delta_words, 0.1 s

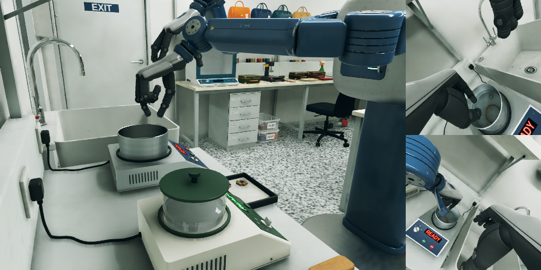R -85 68 1081, 0 100 0, -90 0 -43, 136, tips 21 -15 175, 30 148 177, 6 149 178, -18 150 173, -40 147 146. L -154 208 884, -8 100 -1, 99 8 7, 6, tips 21 -47 176, 22 -86 178, 8 -63 105, -14 -57 94, -30 -56 85. Camera 424, 0 31 95, 100 -2 0

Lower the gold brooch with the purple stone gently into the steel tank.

R right 0 tipaway 0 L right 37 near 13 cw 7 tipright 1 open 14t500511500i499489500m500500500r500500500l500500500
